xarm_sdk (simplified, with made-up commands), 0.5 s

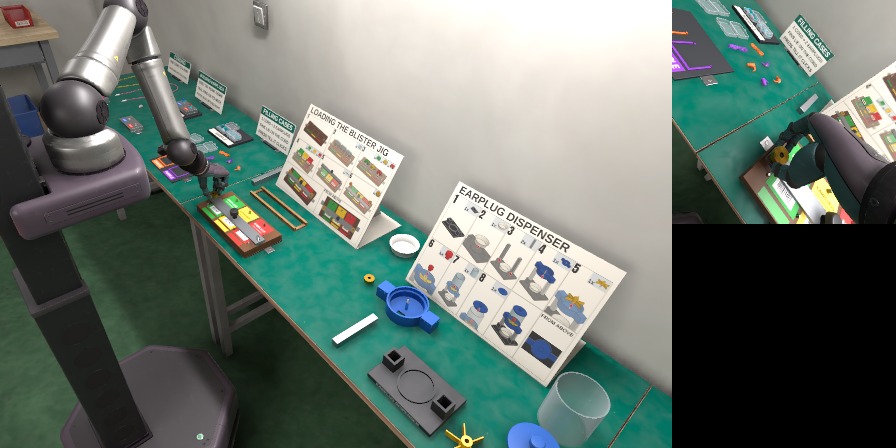R 400 170 853, 0 0 -100, 93 38 0, 20, tips 15 28 124, 24 63 125, 6 62 124, -10 41 57, -22 41 51. Base. Camera -114 -956 1683, 54 57 -62, 76 -65 5
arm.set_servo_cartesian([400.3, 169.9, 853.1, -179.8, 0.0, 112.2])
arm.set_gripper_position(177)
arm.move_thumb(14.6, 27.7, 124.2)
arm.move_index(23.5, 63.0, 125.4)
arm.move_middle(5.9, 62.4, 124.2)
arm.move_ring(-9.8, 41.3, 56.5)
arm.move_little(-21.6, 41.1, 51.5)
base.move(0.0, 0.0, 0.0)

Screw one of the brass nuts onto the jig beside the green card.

arm.set_servo_cartesian([397.9, 168.5, 852.3, -179.9, 0.2, 54.2])
arm.set_gripper_position(44)
arm.move_thumb(17.4, 45.2, 119.3)
arm.move_index(22.0, 52.4, 122.2)
arm.move_middle(5.9, 58.6, 123.1)
arm.move_ring(-9.8, 43.1, 55.7)
arm.move_little(-21.6, 42.0, 50.6)
